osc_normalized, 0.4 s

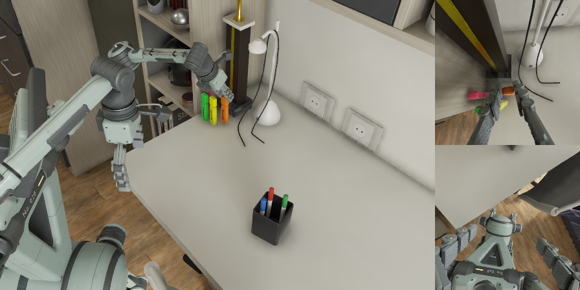R 406 -28 1118, 0 0 -100, 0 -100 0, 116. L 578 443 964, 30 44 -85, 83 -56 0, 24. Camera 638 -619 1786, -5 71 -70, 100 8 0

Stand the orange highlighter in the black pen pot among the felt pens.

[0.000, 0.000, 0.000, 0.000, 0.000, 0.000, -1.00, 0.049, -0.215, 0.322, -0.003, 0.004, -0.028, 0.72]
